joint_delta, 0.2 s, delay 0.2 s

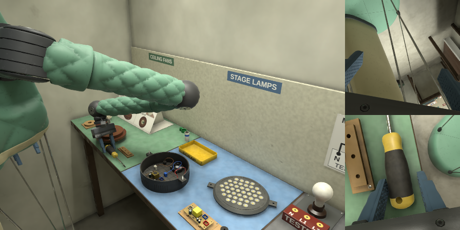R joints 66 29 -108 118 67 -96 28, 464 -66 22, -14 -35 -93, -93 38 0, 43. L joints -42 34 6 131 71 -85 42, 244 278 -8, -16 -65 -74, 51 -70 50, 110. Torso joints 869. Base. Camera -295 -895 679, 79 46 -41, 50 -87 -2

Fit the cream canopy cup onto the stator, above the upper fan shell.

R521508521535525475514503 B500500500
